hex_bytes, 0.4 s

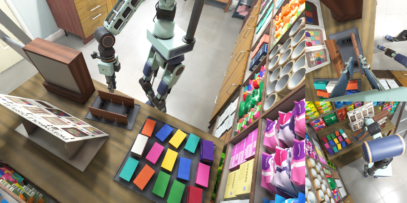R -171 655 543, -2 100 -9, 23 9 97, 19. Base. Camera 1656, 6 82 57, 100 -7 0

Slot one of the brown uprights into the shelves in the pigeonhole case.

78D77981E72980A828DCB800800800
